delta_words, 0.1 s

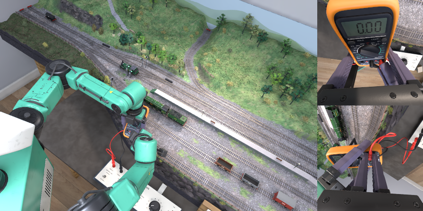R -15 806 502, -15 73 67, -49 54 -69, 8. L -31 831 538, 0 100 0, 94 0 -34, 69. Camera 936, 7 77 63, 100 -9 0

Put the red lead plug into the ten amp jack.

R left 1 up 4 near 3 tipaway 0 close 8 L up 1 tipaway 0 close 10
